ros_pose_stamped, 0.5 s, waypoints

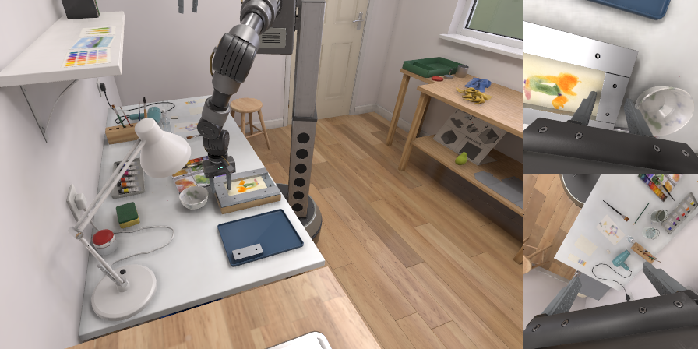R 450 -109 567, 15 6 -99, 24 97 10, 110. L 200 560 56, 0 0 -100, 90 43 0, 50. Base. Camera -41 1458 769, 8 -81 -58, -100 -9 0
right_pose: {position: {x: 0.4504, y: -0.1090, z: 0.5667}, orientation: {x: 0.124, y: 0.989, z: 0.040, w: 0.071}}
right_gripper: {position: 0.1100}
left_pose: {position: {x: 0.2002, y: 0.5598, z: 0.0563}, orientation: {x: 0.535, y: 0.845, z: 0.001, w: 0.002}}
left_gripper: {position: 0.0498}
base: {forward: 0.0000, left: 0.0000, turn_left: 0.000}

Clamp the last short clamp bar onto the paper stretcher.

right_pose: {position: {x: 0.4507, y: -0.1081, z: 0.5665}, orientation: {x: 0.120, y: 0.990, z: 0.040, w: 0.069}}
left_pose: {position: {x: 0.1761, y: 0.6061, z: 0.0891}, orientation: {x: 0.417, y: 0.909, z: 0.002, w: 0.002}}
base: {forward: 0.0001, left: 0.0000, turn_left: -0.001}
